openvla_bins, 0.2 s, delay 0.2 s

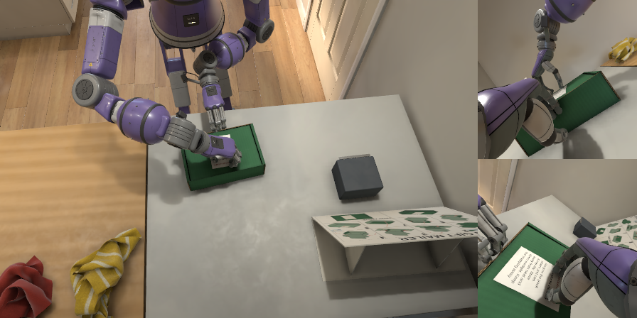R -48 -3 1058, 2 46 89, 99 -12 5, 32, tips 14 22 125, 21 69 126, 4 69 126, -13 67 121. L -83 -110 1158, 14 88 45, -19 -42 89, 27, tips 15 -25 124, 21 -69 125, 4 -65 124, -12 -69 122. Base. Camera 1030, -1 -46 -89

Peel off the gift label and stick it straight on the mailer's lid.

125 118 134 128 128 128 83 128 130 128 128 127 128 128 127 129 128 128 128 128 128 128 128 128 128 77 128 128 128 128 128 128 129 127 128 128 128 128 128 128 128
